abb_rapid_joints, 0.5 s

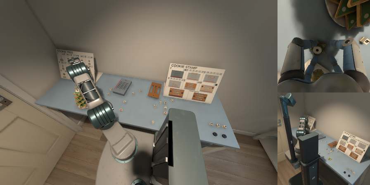R joints 35 8 52 62 0 66 -42, 568 -436 32, 0 0 -100, 100 0 0, 62, tips 0 -41 157, 40 0 157, 0 40 157, -40 0 158. Torso joints 575. Base. Head -78 50. Camera -43 87 703, 13 -63 -77, -98 -21 0
MoveAbsJ [34.7,7.7,52.0,62.4,0.2,65.6,-42.4], vmax, fine, tool0;
g_MoveTo 61.7;
Set_thumb [0.0,-40.7,157.5];
Set_index [40.3,0.0,157.3];
Set_middle [0.0,39.9,157.2];
Set_ring [-40.2,0.0,157.7];
Set_torso [575.4];
Set_base [0.0,0.0,0.0];
Set_head [-77.9,50.0];

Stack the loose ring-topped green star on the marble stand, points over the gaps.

MoveAbsJ [33.5,7.8,51.5,60.3,0.2,68.1,-36.7], vmax, fine, tool0;
g_MoveTo 70.7;
Set_thumb [0.0,-45.0,157.4];
Set_index [44.9,0.0,157.4];
Set_middle [0.0,44.9,157.2];
Set_ring [-45.2,0.0,157.6];
